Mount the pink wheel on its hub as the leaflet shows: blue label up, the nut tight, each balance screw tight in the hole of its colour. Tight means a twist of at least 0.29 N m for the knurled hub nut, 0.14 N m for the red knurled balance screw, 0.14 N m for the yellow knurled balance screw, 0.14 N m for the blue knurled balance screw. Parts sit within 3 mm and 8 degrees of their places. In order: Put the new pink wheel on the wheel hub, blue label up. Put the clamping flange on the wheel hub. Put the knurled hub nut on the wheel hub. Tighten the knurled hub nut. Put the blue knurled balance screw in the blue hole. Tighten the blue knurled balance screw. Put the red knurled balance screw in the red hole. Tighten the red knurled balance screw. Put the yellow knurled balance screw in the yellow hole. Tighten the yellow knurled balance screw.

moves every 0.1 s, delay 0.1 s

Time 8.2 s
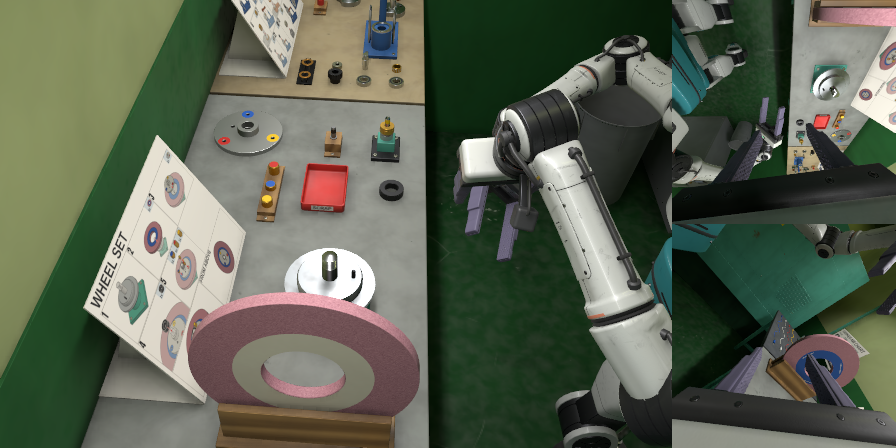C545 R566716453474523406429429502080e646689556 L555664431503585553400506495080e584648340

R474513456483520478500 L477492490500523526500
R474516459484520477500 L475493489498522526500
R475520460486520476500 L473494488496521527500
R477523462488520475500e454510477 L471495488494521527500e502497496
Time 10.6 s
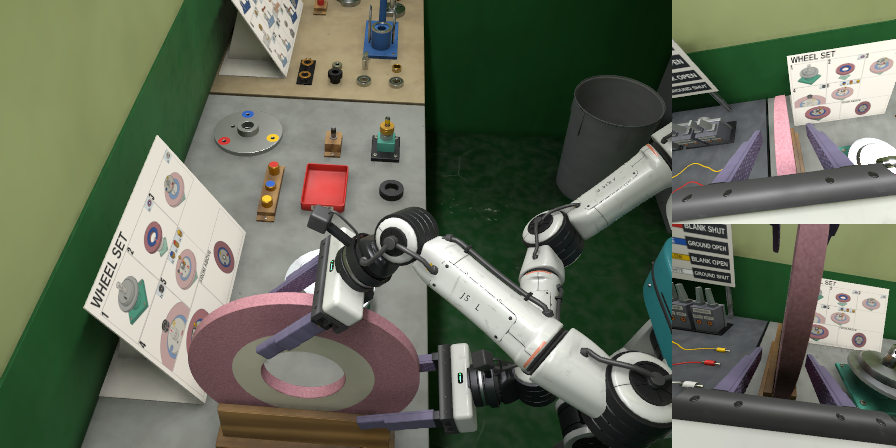C545 R510741395405532507507500600080e596721462 L477698397434575505507500600080e579661347

hold
R500500500
R500500500500500499460 L500500500500500500460
R500501499500500499460 L500501500500500500460
R500502498500500500460 L500502499500500500460
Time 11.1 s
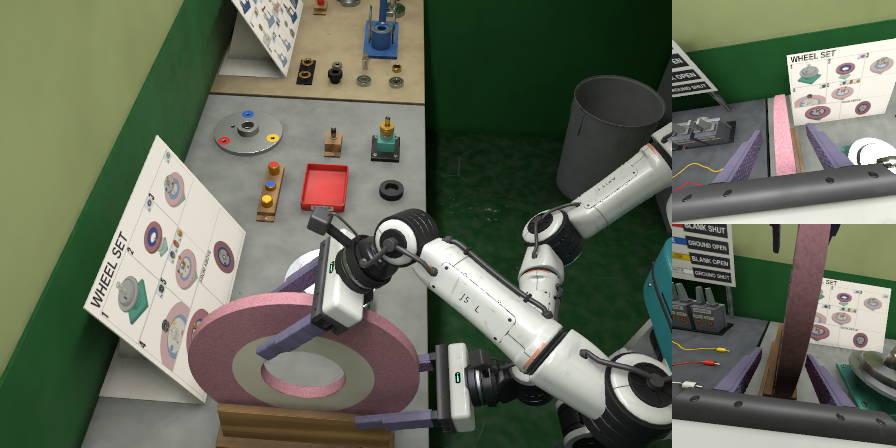C545 R510741395406532507507500600080e596720462 L477698397434575505508500600080e579661347

R500502499500500500460 L500502499500499500464
R500500500500500500476
hold
R500500500500500500464 L500499500499500500464
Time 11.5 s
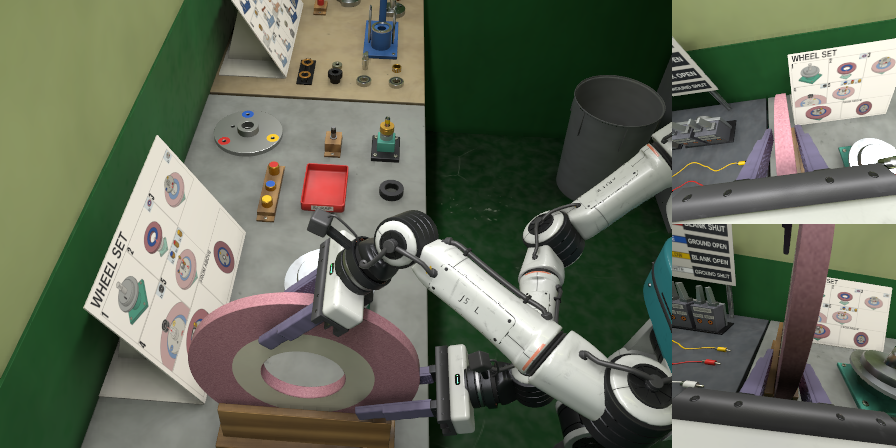C545 R510742395406533507507500600036e596720462 L477699397434575505507500600036e579662347

hold
R500500498 L500499499500500500500
R500500498500500500500
R500499498 L500498499
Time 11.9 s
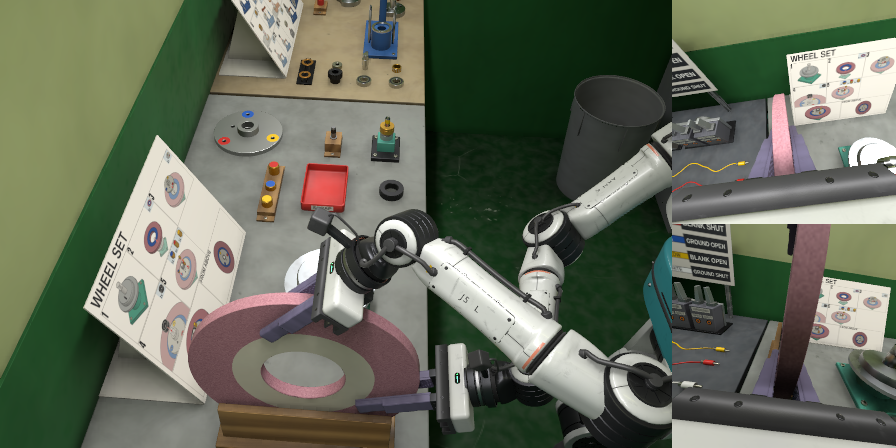C545 R510742395406532507508500600021e596720462 L477699397434575505507500600021e579662347

R500491498 L500490499
R500480498 L500480499
R500466498 L500465499
R499452500 L503449501
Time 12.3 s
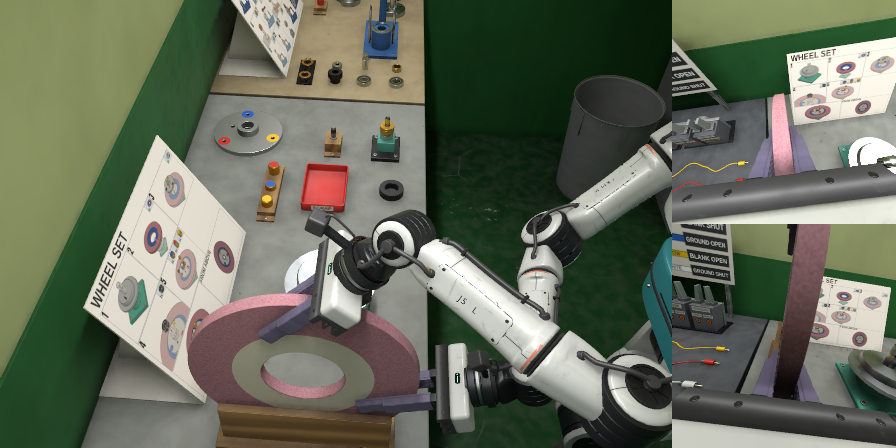C545 R510741395406534507507499600021e596720462 L476699397435576505507499600021e579661348

R500442499 L507432501
R500442500500500504500 L507432501500499504500
R499453507505497505500 L507442496505496505500
R498466515510494506500 L509455493510493506500
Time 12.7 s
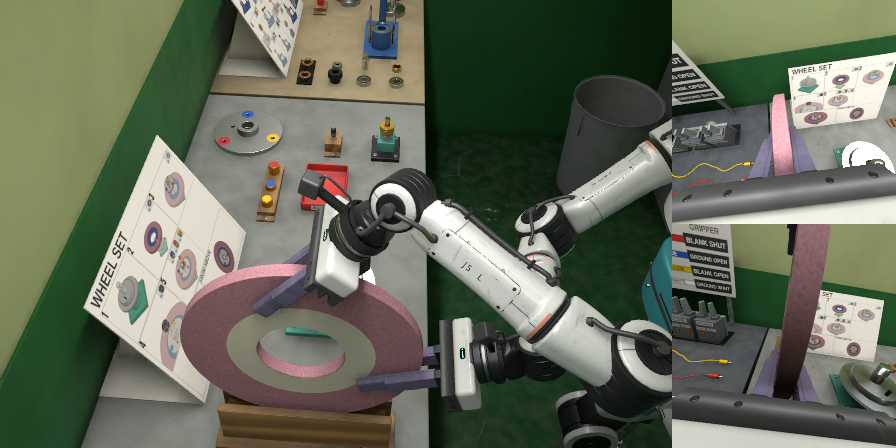C545 R510723395406535507507499600021e592714461 L476681396435576505507499600021e580653354

R497474524514493507500 L510464495514492507500e506493473
R498478530515493507500 L511470499515493507500e506498472
R500480535515493506500 L513476504515493506500e506501475
R500483538515494507500 L514481508515493506500e505503478
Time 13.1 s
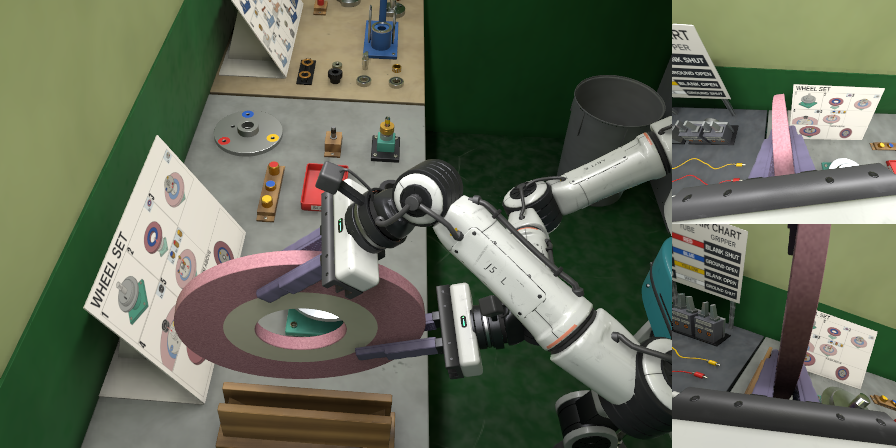C545 R508714403404527501496481598021e588712475 L478670394429570510496481598020e582651344

R499486542516494507500 L515486513516494507500e505506477
R499488545516495508500 L516490515516494508500e504508479
R500489547516495508500 L516493518516495508500e504511481
R500491548517495508500 L517497520517495507500e503513484
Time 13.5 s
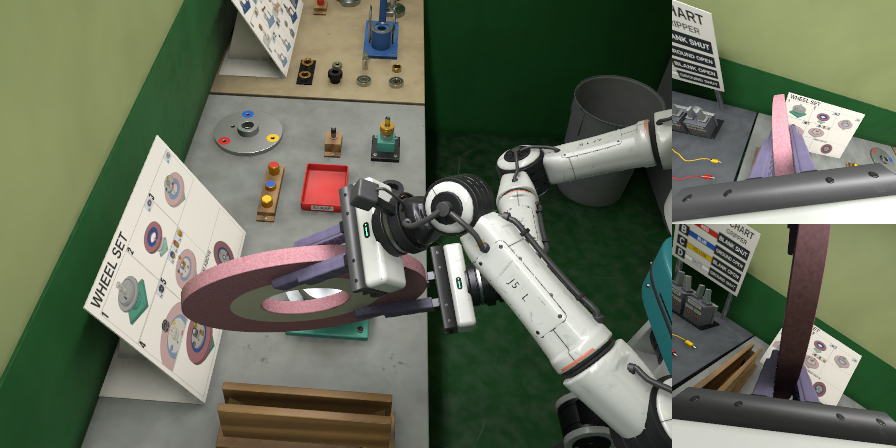C545 R508711421402520495487459590021e588709497 L482669398422560516487460591020e584654336

R499492549517496509500 L517501522517496508500e501516487
R500494549517496509500 L517505523517497508500e500518490
R500495548517497509500 L517509524517497508500e499524493
R500495547517497509500 L516511525517497508500e499526495
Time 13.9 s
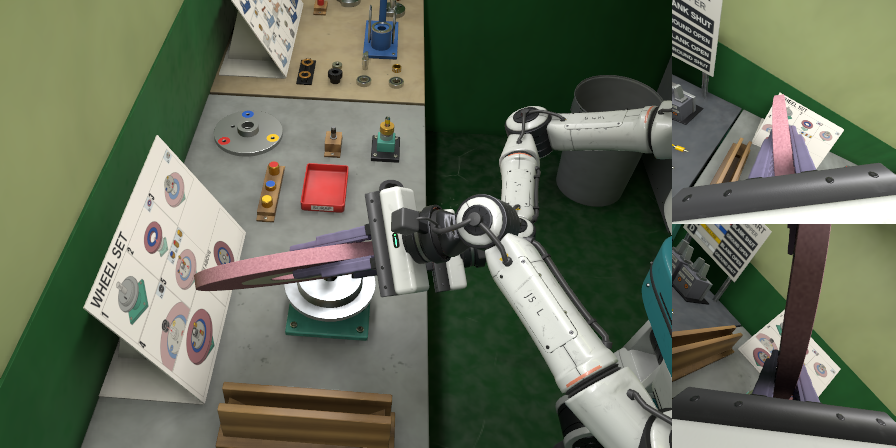C545 R507713441401513490484438577021e596704520 L488675407415548521484438577021e584662331

R500497546517497509500 L516514525517498508500e498529499
R500498545517497509500 L516517525517498508500
R501500542517497509500e525487526 L515521524517499508500
R501501539517498509500e523490521 L514523523517499508500
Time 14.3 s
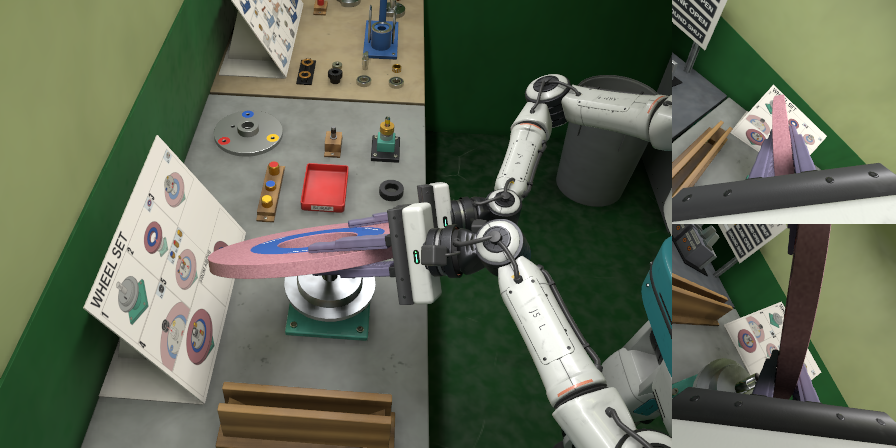C545 R506715461401507485486420559021e608698537 L493685418409534524486420559021e582675332

R501502535517498509500e520493516 L513525521517499509500
R501503533517498509500e518495513 L513528520517499509500
R502504529517498509500e515496510 L512530518517499509500
R502504525517498509500 L511532516517500509500
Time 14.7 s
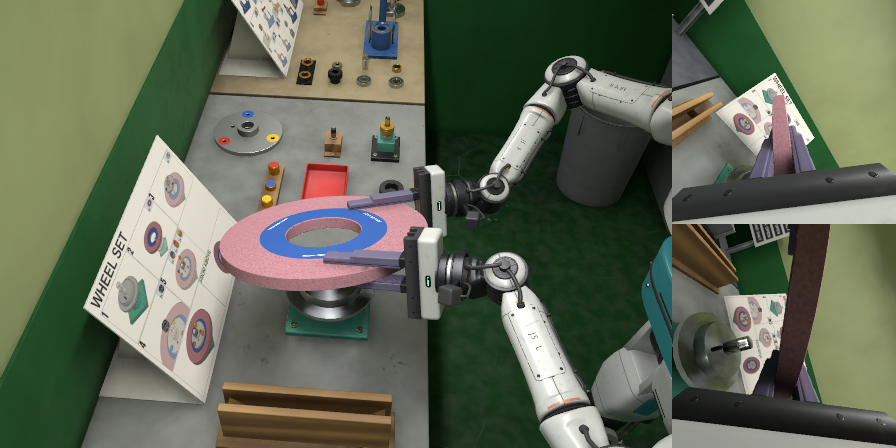C545 R506720478402502481491407537021e618694545 L497701427406520526491408537020e583695338

R502505520517498509500 L509533513517500508500
R501507516516498508500 L508534511516499508500e519541514
R502509510515499508500 L507535508515499508500e519535514
R502513506513499507500 L506535505513500507500e519530514
